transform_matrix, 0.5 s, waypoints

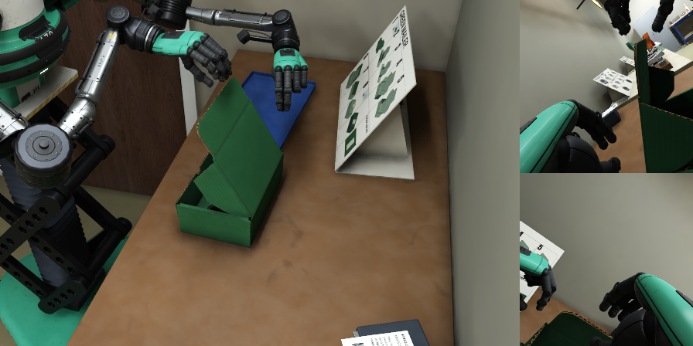R 476 54 1076, 61 1 -79, 79 0 61, 34, tips 15 22 124, 21 71 126, 4 72 126, -13 72 122, -27 74 109. L 592 156 966, 19 -54 -82, -29 77 -57, 17, tips 15 -30 124, 23 -63 126, 6 -62 126, -10 -40 66, -21 -39 59. Base. Camera 880 -890 1656, -24 73 -64, 95 31 0
right matrix: -0.005 0.794 0.608 0.476 1.000 0.002 0.006 0.054 0.004 0.608 -0.794 1.076; gripper: 0.034; thumb: 0.015 0.022 0.124; index: 0.021 0.071 0.126; middle: 0.004 0.072 0.126; ring: -0.013 0.072 0.122; little: -0.027 0.074 0.109
left matrix: -0.938 -0.287 0.194 0.592 -0.346 0.769 -0.537 0.156 0.005 -0.571 -0.821 0.966; gripper: 0.017; thumb: 0.015 -0.030 0.124; index: 0.023 -0.063 0.126; middle: 0.006 -0.062 0.126; ring: -0.010 -0.040 0.066; little: -0.021 -0.039 0.059
base: 0.000 0.000 0.000

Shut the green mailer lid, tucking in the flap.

right matrix: -0.005 0.788 0.616 0.495 1.000 0.001 0.006 0.051 0.004 0.616 -0.788 1.039; gripper: 0.036; thumb: 0.015 0.021 0.124; index: 0.021 0.072 0.126; ring: -0.012 0.073 0.122; little: -0.027 0.075 0.109
left matrix: -0.999 -0.035 0.009 0.581 -0.034 0.818 -0.574 0.083 0.013 -0.574 -0.819 0.960; gripper: 0.003; thumb: 0.015 -0.041 0.121; index: 0.023 -0.056 0.124; middle: 0.006 -0.056 0.124; ring: -0.010 -0.040 0.064; little: -0.021 -0.039 0.058
